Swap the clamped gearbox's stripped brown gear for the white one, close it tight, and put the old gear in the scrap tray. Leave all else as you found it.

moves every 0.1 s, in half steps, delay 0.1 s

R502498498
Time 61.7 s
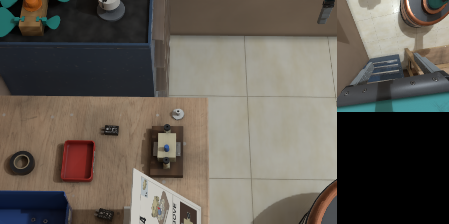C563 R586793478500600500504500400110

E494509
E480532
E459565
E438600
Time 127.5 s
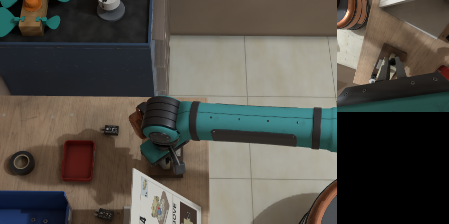C563 R488829384500600500441500419016

R501494499500374500500
R502494499500374500500
R502494499500374500500
R502494500498374500500
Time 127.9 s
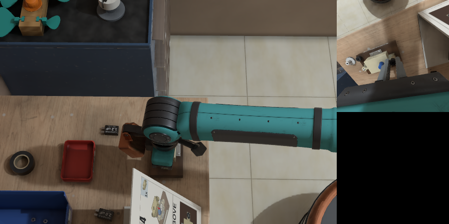C563 R488829384500600500505500400016

R502492500498376500500
R502492500498376500500
R501496498500398500500
R501500498500438500500
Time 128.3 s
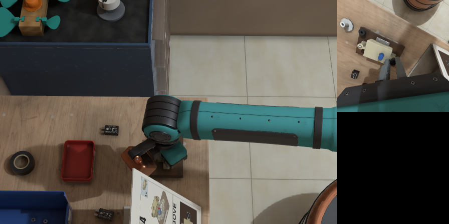C563 R487829384500600500576500435016

hold
hold
hold
R502496499500504500500
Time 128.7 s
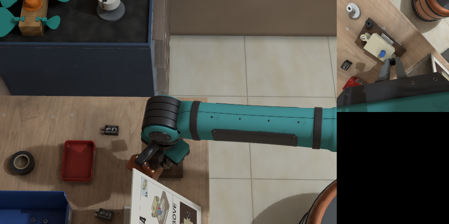C563 R487829384500600500579500438016

R502494499500510500500
R502490499500518500500
R503488500500524500500
R503488500500526500500
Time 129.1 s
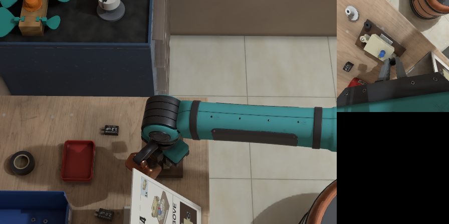C563 R487828384501600500573500431016

R503488500500526500500
R501490499500520500500
R501492499501520501500
R501494498502542501500
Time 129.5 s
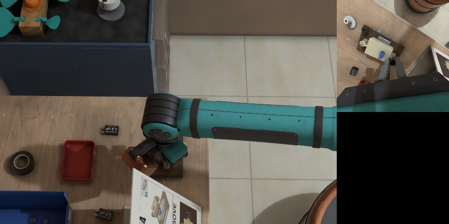C563 R487826384501600500562500422016

R501496498502568501500
R503496500500588500500
R503498499500590500500
R508498496500568500500
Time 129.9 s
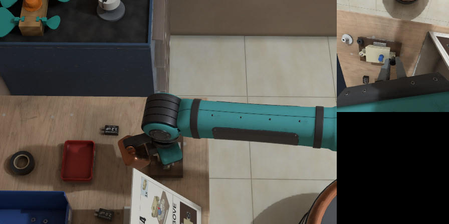C563 R488826384500600500513500401016

R516498493500540500500
R525498488500526500500
R535500485500528500500
R536508484500534500500
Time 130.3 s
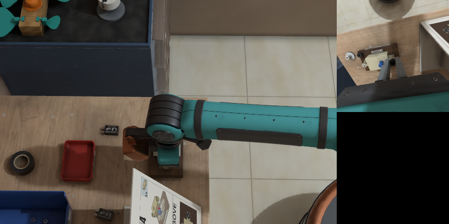C563 R491826382501600500496500400016

R532516487500536500500
R521528490500538500500
R509536495500536500500
R503540497500530500500
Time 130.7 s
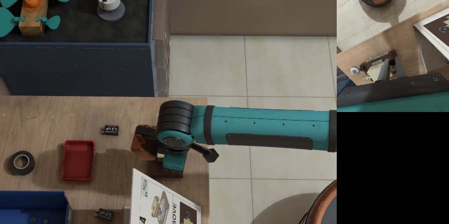C563 R495831381500600500473500404016

R502538499500522500500
R502530499
R502518499
R502508499
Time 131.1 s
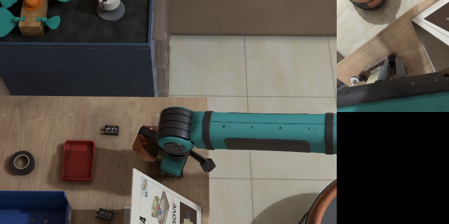C563 R495837381501600499464500407016

R502502499
hold
hold
R502500499501500502510
R502500499501500502507
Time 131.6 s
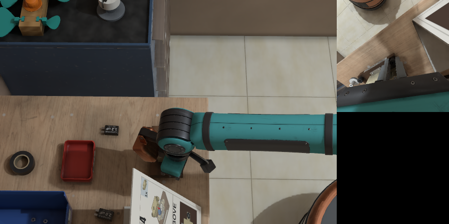C563 R495838381500600500464500407026

hold
R502496499
R502490499
R502480499499500498500
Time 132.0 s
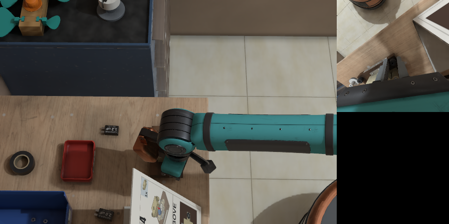C563 R495837381500600500464500407023

R502468499
R502456499
R504452499
R502456499
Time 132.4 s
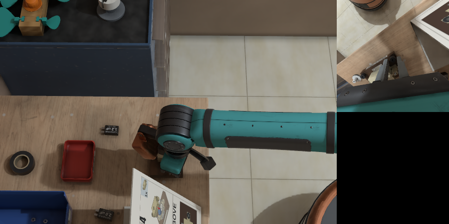C563 R495831381501600499464500407023

R502472499
hold
R502494499
hold
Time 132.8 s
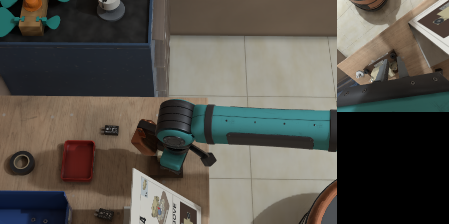C563 R495828381501600499464500407023

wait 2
R504496505502498506540
R506494510504494511540
R512490519507488519540
R513488525509482524533
